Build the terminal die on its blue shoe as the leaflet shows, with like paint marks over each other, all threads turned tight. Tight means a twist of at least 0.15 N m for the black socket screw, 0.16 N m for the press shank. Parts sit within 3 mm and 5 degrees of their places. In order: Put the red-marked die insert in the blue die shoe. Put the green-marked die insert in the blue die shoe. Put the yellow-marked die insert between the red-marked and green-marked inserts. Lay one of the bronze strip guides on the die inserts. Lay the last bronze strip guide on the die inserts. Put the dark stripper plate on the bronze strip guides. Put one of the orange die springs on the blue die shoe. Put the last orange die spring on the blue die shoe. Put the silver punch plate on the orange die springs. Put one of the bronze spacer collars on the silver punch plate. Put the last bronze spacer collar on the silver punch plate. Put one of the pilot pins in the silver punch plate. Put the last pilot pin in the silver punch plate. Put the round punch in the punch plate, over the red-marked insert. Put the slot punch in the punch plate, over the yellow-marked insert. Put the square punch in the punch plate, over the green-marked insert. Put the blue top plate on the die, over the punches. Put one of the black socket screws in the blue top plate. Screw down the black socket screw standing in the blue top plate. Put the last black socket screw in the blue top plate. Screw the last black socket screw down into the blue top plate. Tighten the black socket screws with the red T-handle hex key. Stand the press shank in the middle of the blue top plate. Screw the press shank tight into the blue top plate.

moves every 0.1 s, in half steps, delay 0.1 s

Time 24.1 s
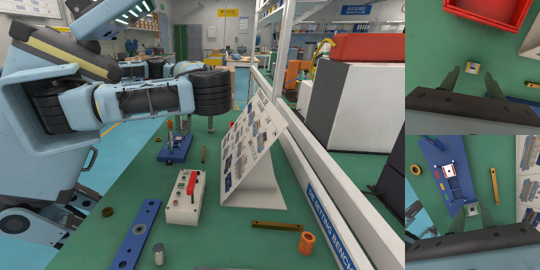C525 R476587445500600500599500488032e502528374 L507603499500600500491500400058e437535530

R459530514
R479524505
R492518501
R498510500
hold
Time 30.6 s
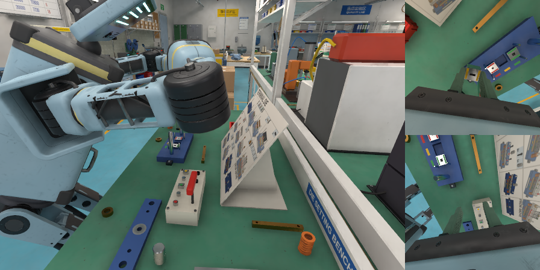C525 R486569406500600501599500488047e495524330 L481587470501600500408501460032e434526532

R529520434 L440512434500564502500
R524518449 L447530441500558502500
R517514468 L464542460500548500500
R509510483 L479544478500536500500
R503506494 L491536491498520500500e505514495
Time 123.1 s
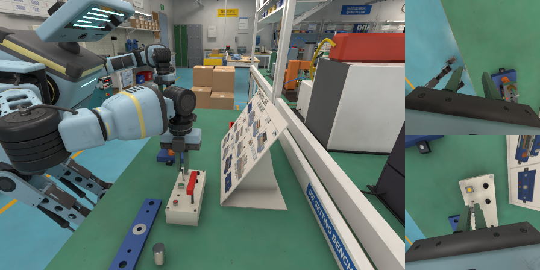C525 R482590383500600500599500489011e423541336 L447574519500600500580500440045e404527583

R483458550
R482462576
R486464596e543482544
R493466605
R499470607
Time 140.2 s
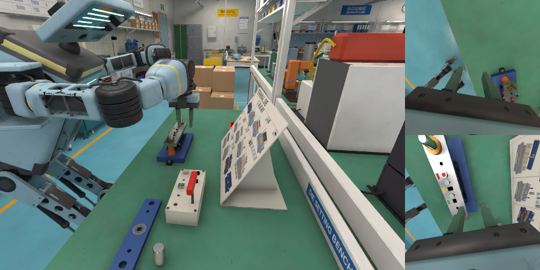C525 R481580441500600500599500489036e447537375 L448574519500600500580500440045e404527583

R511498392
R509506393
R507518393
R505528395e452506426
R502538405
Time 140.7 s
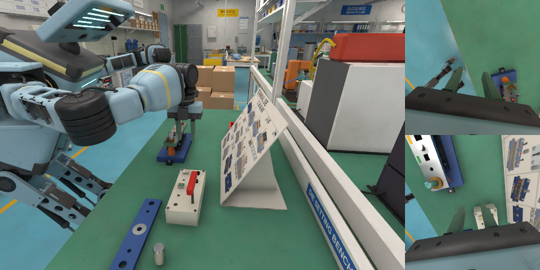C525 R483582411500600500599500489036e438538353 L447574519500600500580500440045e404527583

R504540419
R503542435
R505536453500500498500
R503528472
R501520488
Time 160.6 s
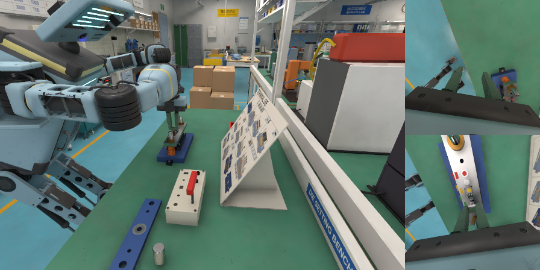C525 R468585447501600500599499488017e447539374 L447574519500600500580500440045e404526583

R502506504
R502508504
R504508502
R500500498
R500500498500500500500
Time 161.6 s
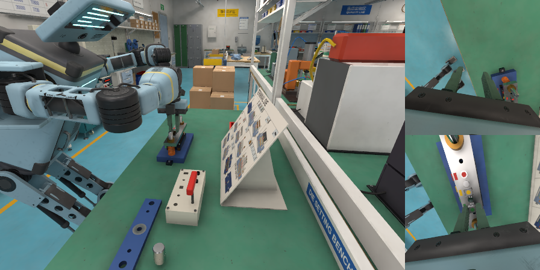C525 R468589447500600500599500489017e447540374 L447574519500600500580500440045e404526583

R500510500
R500510500
R500510500502500502500
R500508500
R500508500500500500500
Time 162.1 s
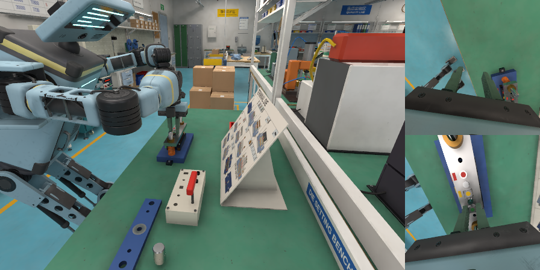C525 R468591447499600501599501488017e447542374 L447574519500600500580500440045e404526583

R500508500
R500510500
R500512500
R500514500
hold
R500512500
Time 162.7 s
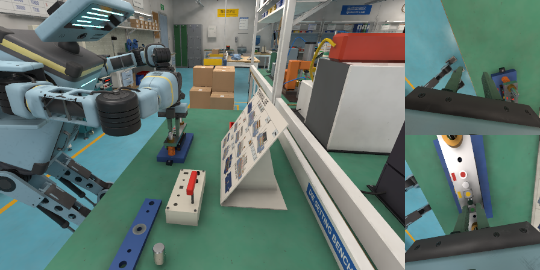C525 R468592447500600501599500489017e447542374 L447574519500600500580500440045e404526583

R500510498
hold
hold
R500500500500500500500
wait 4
R502500500500500500510
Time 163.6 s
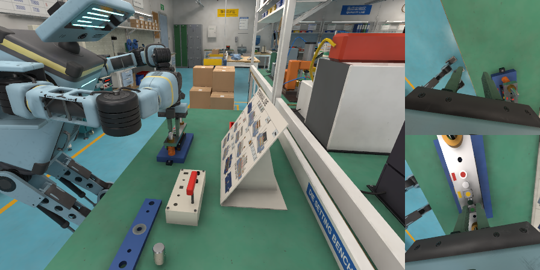C525 R468592447500600501599500489017e447542373 L447574519500600500580500440045e404526583

R502500500500500500508
hold
hold
hold
R498488500
R498474498498500500500
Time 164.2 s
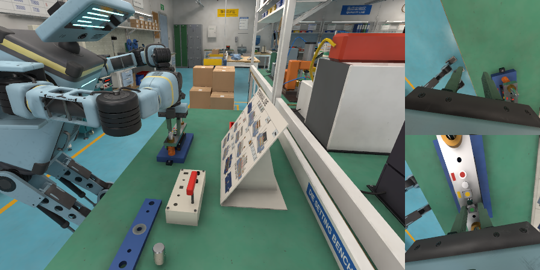C525 R468592447500600501599500489025e447542374 L447574519500600500580500440045e404526583

R499454492
R496440482500500500540
R492444461500500500540
R488460439500500500540
R482478417500500500537
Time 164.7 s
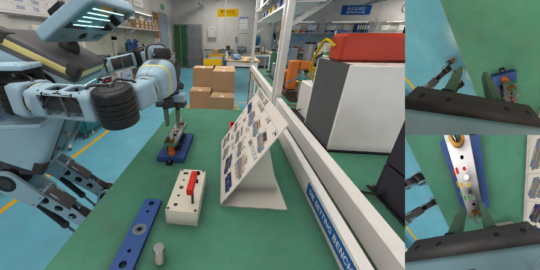C525 R467580443500600500599500489039e446537370 L447574519500600500580500440045e404526583

R478494400
R475510394
R477516396e438508408
R479520396e433502416
R479524396
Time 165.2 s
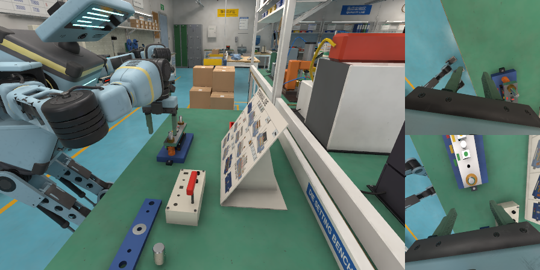C525 R462579417500600500599500489076e433537347 L447574519500600500580500440045e404527583

R482526397
R483528395 L500502500
R488528397
R492530396
R494534398498498500500
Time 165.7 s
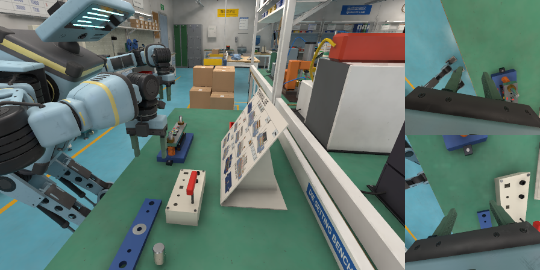C525 R457586389500600500599500489076e411539327 L447574519500600500580500440045e404526583

R496534398
R500534398
R504536399
R508538405
R510538417
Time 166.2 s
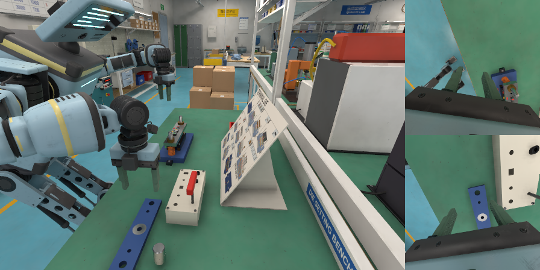C525 R456596358499600500599500490076e390539318 L447574519500600500580500440045e404526583

R509534431
R509528447
R507522467500500498500
R504516483
hold
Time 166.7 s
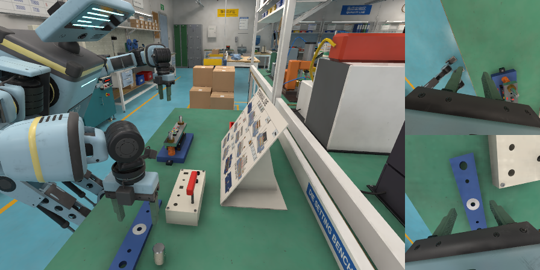C525 R458604344500600500599500490076e387539317 L447574519500600500580500440045e404526583

R502502500
hold
hold
hold
R498510500
R498520502
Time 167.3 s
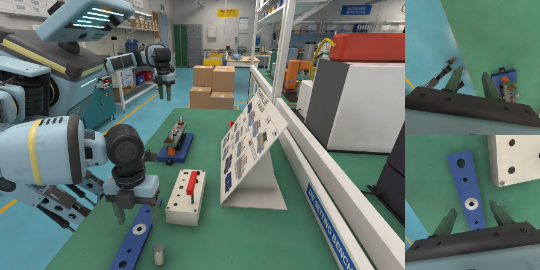C525 R458605344500600500599500490076e387539317 L447574519500600500580500440045e404526583

R498528502
R498530500
R500524500
R500516500
hold
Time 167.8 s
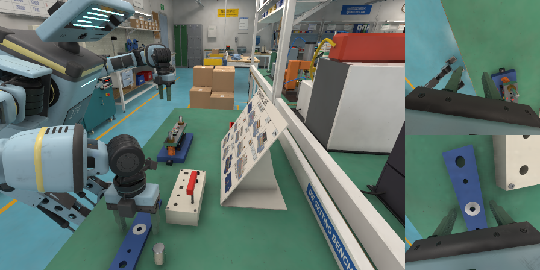C525 R458611344500600500599500490076e388540317 L447574519500600500580500440045e404526583

hold
R500500500500502500462
hold
hold
hold
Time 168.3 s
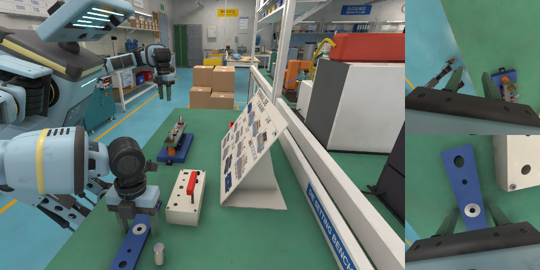C525 R458612344500600500599500489054e388540317 L447574519500600500580500440045e404526583

hold
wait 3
R500486500
R498472504
R498448524
R495432549
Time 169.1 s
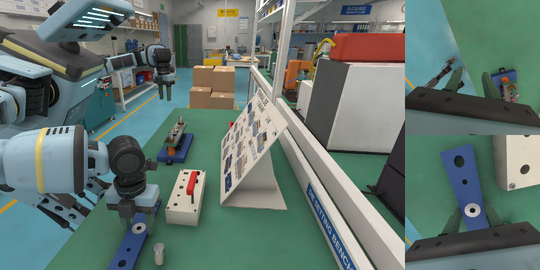C525 R458609344500600500599500489050e387540317 L448574519500600500580500440045e404526583

R491422571502498500500
R489426586
R487434594
R488440598500500500500e550496515
R490440598e558490520
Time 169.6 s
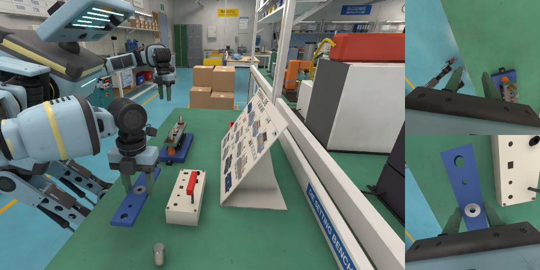C525 R455592365500600500599500489050e395539319 L448574519500600500580500440045e404526583

R492442599
R494448601
R498450603
R503458604
R505466608
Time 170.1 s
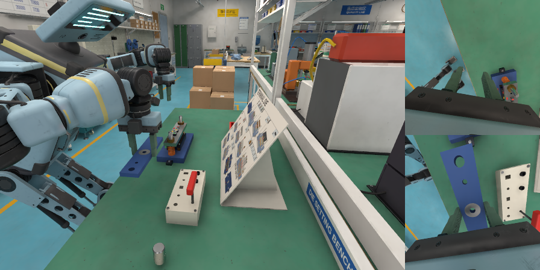C525 R454579392500600500599500489050e416537330 L448574519500600500580500440045e404526583

R509474610e584484572
R511480609
R511486609
R511492609
R511496609
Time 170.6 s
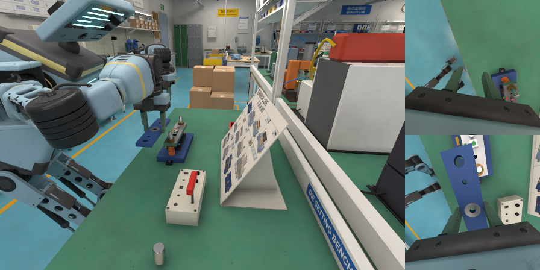C525 R457575419500600500599500489050e434535348 L448574519500600500580500440045e404526583

R511498607e550490593
R510502603e541492590
R510504596e533498585
R508506578e523502572
R508502561e516500559
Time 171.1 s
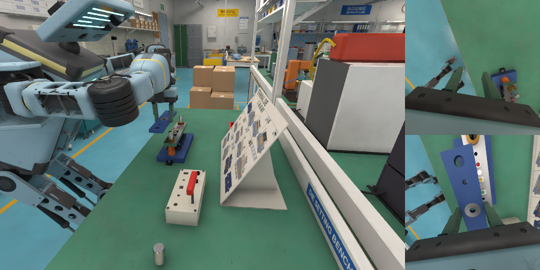C525 R460576447500600500599500489050e447535373 L447575519500600500580500440045e404527583

R504504538e507498533
R502502520
R501498508
hold
hold
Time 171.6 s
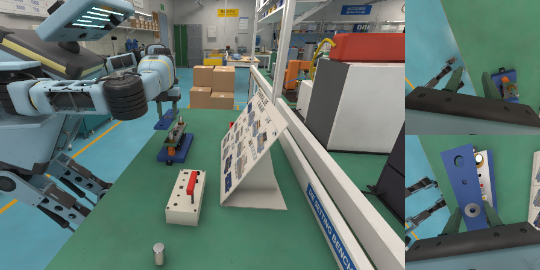C525 R461579457500600500599500489050e449535382 L448574519500600500580500440045e404526583

hold
hold
R510494499500500502500
R520494498
R532498497500502500500
R538502494
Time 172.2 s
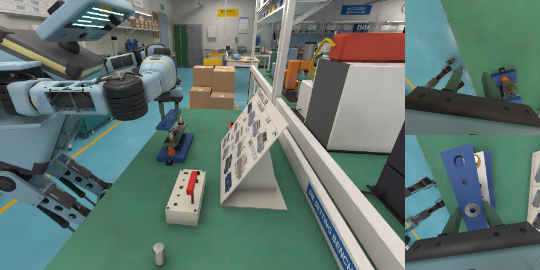C525 R465579457500600500599500489050e449535383 L448574519500600500580500440045e404526583

R530508495
R514510499
R504512500
R500514500
R500520500
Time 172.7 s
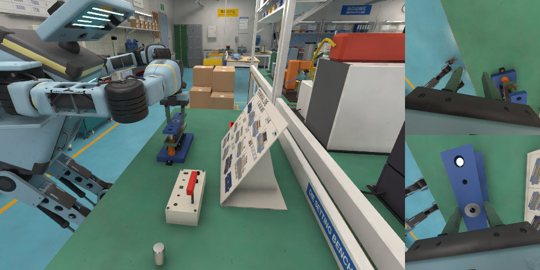C525 R469584456500600500599500488050e449538383 L447574519500600500580500440045e404526583

R500526500
R500522500
R500512500
hold
hold
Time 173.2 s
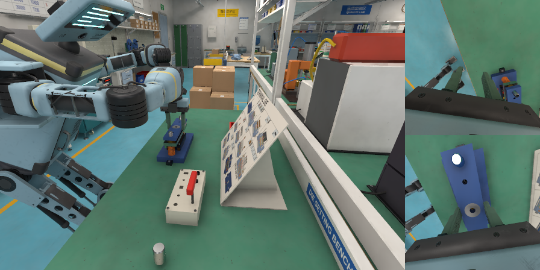C525 R469589456500600500599500488050e449541383 L447574519500600500580500440045e404526583

hold
R500500498500500500510
R500500498500500500507
R498502500
hold
R498496500
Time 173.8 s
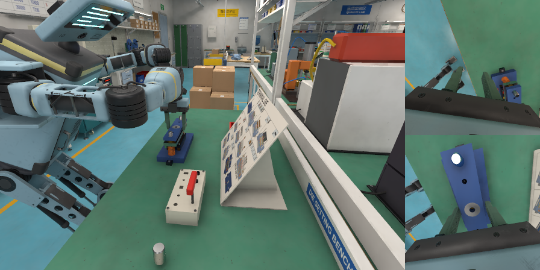C525 R469589456500600500599500488057e449541382 L447574519500600500580500440045e404526583

R500484498
R503474494
R511468485
R521466466500500500482
R535468444
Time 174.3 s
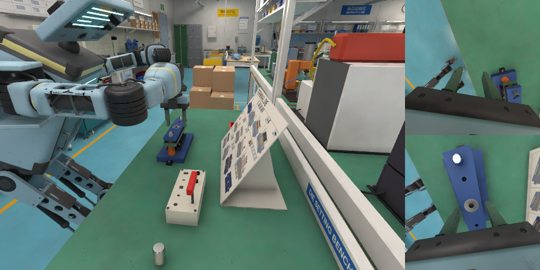C525 R471583454500600500599500488057e448537380 L447574519500600500580500440045e404526583

R545472427
R550476417
R549486411
R547496405
R540508403
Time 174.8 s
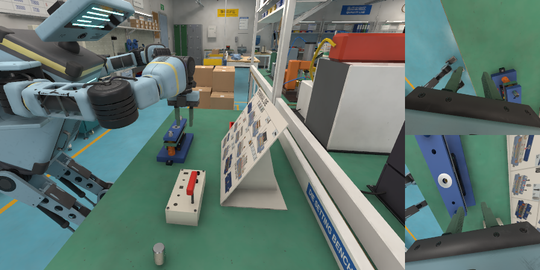C525 R481578435499600501599501488039e445536369 L447574519500600500580500440045e404526583

R535518404e474502444
R530526402
R524532403
R521536409
R518540418
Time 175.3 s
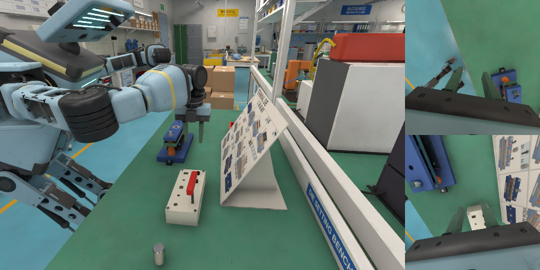C525 R490583409499600501599501488039e438538354 L447574519500600500580500440045e404527583

R513540430
R509536447
R505530465
R504522481
R501514494
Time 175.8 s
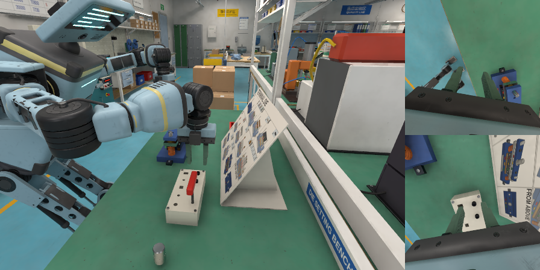C525 R493593392499600501599501488039e432542346 L447574519500600500580500440045e404527583

hold
hold
hold
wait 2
R502508500498500498500
R502518500
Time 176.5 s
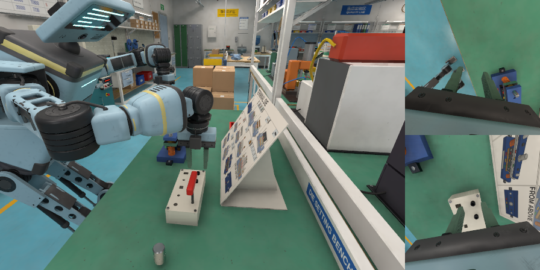C525 R494595391499600500599501488039e432543346 L447574519500600500580500440045e404527583

R500526500
R500528500
R502522500
R502514500
hold
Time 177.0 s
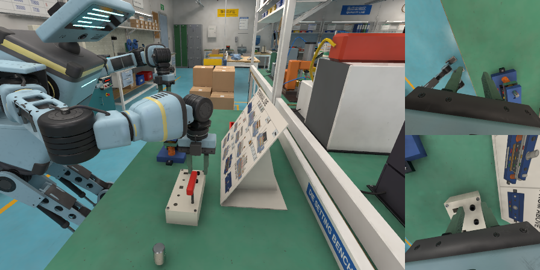C525 R494601391500600499599500488039e432545346 L447574519500600500580500440045e404527583

hold
R500500500500500498461
hold
hold
hold
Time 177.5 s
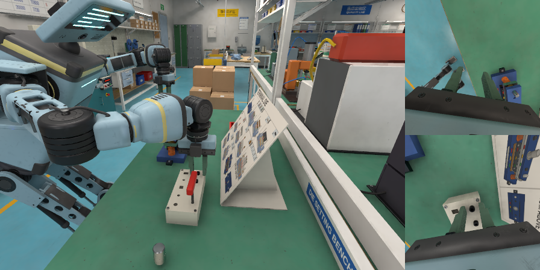C525 R494601391501600499599499488015e432545346 L447574519500600500580500440045e404527583

hold
hold
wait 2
R498488500502500502500
R498476500
R500466500
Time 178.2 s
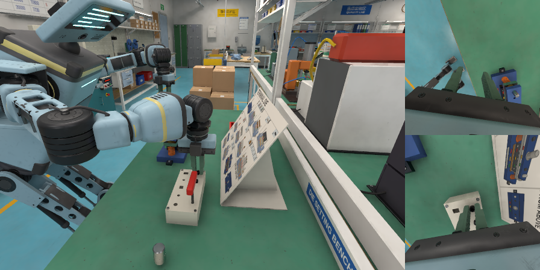C525 R494600391500600500599500488012e432545346 L447574519500600500580500440045e404527583

R500462502
R495462511
R490466525e507480507
R481466550
R475466571500498502500
